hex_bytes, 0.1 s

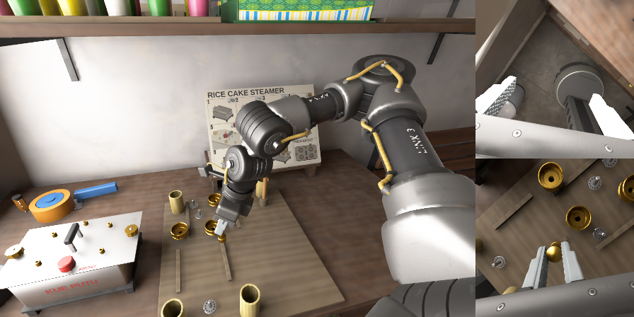R -41 433 383, -30 95 8, 23 0 97, 21. L -502 259 -57, 0 100 0, 76 0 65, 110. Base. Head -34 32. Camera 541, 0 52 85, 100 0 0

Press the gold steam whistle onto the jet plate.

9197BE7C97EC7FD842FFF800800800800800800000800800800800800
